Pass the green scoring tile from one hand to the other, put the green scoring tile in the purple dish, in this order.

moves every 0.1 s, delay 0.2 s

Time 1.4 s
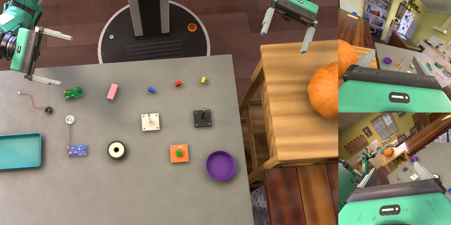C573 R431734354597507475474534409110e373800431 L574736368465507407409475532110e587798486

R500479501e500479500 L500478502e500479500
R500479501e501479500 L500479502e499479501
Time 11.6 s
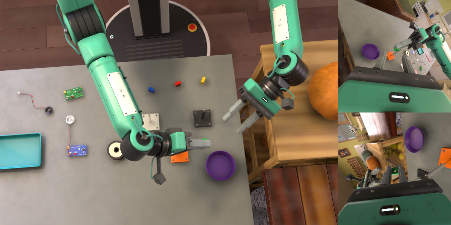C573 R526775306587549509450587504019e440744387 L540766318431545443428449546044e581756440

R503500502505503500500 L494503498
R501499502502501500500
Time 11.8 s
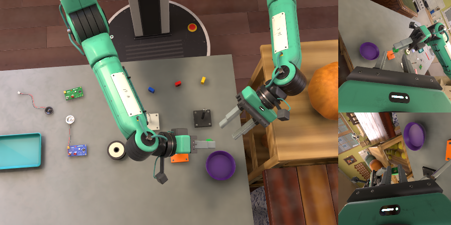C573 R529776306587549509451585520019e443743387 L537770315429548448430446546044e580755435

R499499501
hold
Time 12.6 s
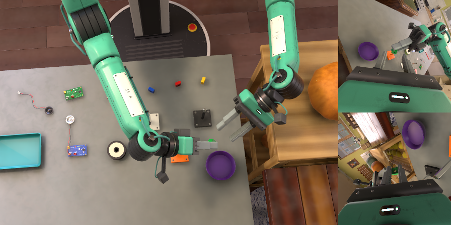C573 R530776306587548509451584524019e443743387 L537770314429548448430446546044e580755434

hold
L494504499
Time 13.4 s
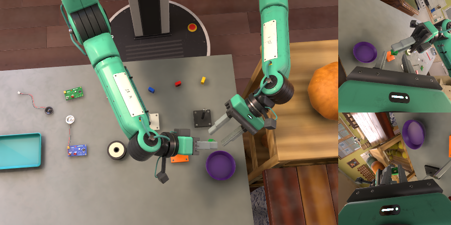C573 R530776306587548509451584523019e443743387 L531775312429548449430446546044e576756433

hold
L499499501
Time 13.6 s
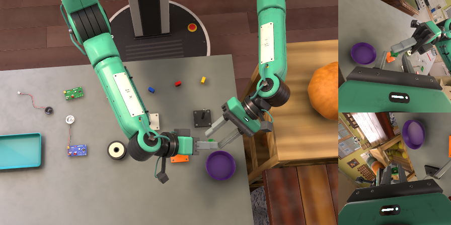C573 R530776306587548509451584523019e443743387 L529777311429548448430446546044e574756432

hold
L499499501500500500460
L499499501500500500460
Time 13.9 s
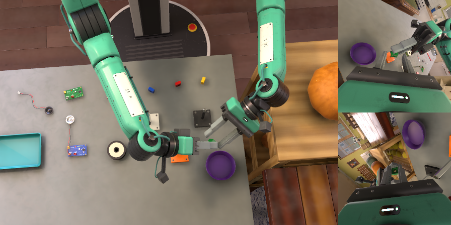C573 R530776306587548509451584523019e443743387 L529777311429548448430446546044e574756431

L499499501500500500460
L499499501500500500478
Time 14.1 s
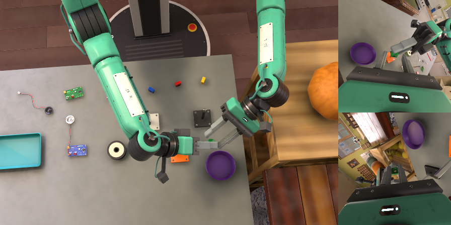C573 R530776306587548509451584523019e443743387 L529777311429548448430446546022e574756431

hold
hold
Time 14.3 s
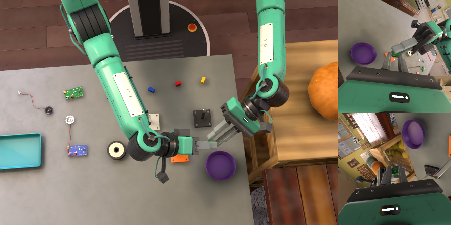C573 R530776306587548509451584523019e443743387 L529777310429548448430446546019e574756431

R499499501500500500525
hold
hold
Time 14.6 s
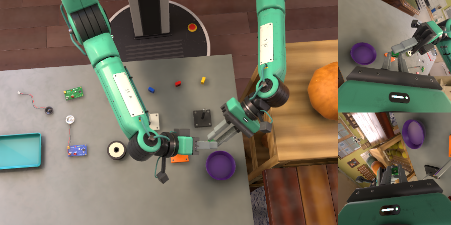C573 R530776306587548509451584523021e443743387 L529777310429548448430446546019e574756431

hold
R495496501 L503497503499499497500e499501501
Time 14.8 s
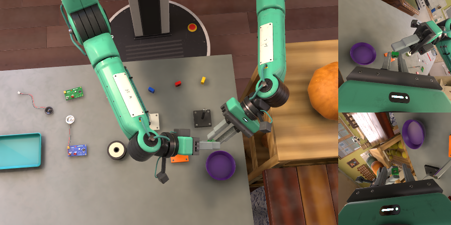C573 R530776306587548509451584524044e443743387 L529777311429548448430446546019e574756431

R487492500 L509493507498497493500
R477486499 L513496504496495488500
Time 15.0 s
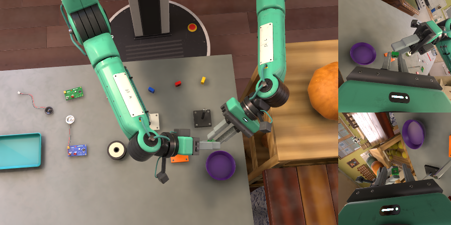C573 R530776306587548509451584524044e443743387 L529777311429548448430446546019e574756431

R468479498 L514506495493493481500
R465477497e483505500 L510519482492492478500
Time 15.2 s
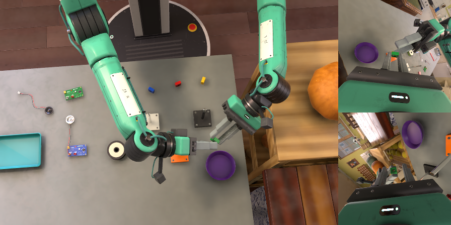C573 R526774306587549509451584524044e442744387 L532775312434552445425452545019e575757433

R468477497e486503499 L506531471492492479500
R475481498e488501498 L503538469493493482500
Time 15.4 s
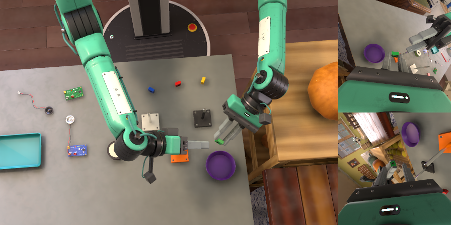C573 R519770306587549509451584523044e437745388 L535778310445557439417466543019e576757435

R482486499e490499497 L502539473494493484500
R489491500 L502533482495494486500
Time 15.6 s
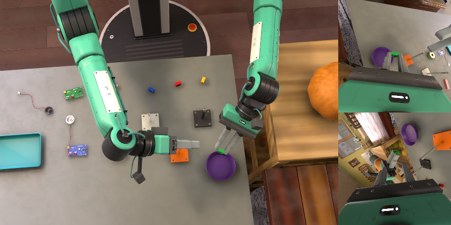C573 R513765305587549509451584523044e434746388 L536786303457561434411480540019e574757432

L501525492497496490500
L501515498498497494500
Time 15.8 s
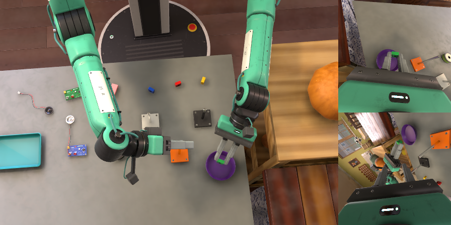C573 R510763304587549509451584524044e432747388 L536794298467562429407492537019e569757429

L500507501
hold
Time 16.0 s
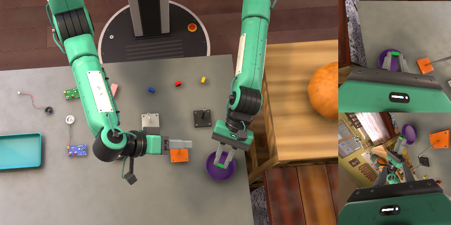C573 R510762304587548509451584524044e431747388 L537799296472563428406498535019e566758428

R499499501
hold
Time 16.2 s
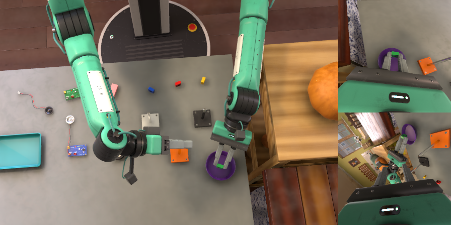C573 R510762304587548509451584524044e431747388 L537800296474563427406500534019e564758428

L500502501
L500506500
L501510500
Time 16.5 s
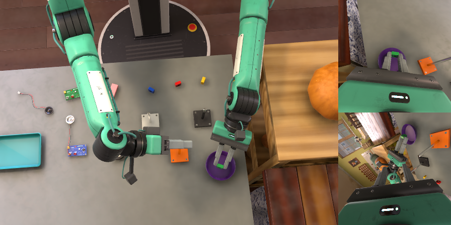C573 R510762304587548509451584524044e431747388 L537800296474563427406500534019e564758428

L501511499
L500512500
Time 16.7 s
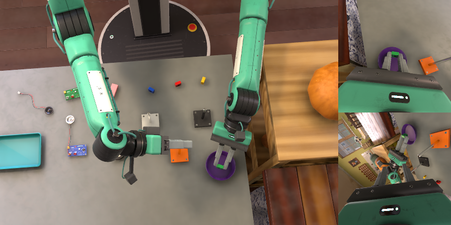C573 R510762304587548509451584524044e431747388 L537802296474563427406500534019e564758428

L499511500
L500510501
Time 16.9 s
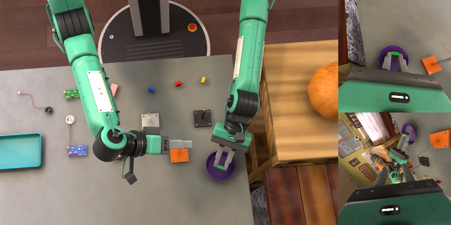C573 R510762304587548509451584524044e431747388 L537804296474563427406500534019e564758428

L500507501
L499504501
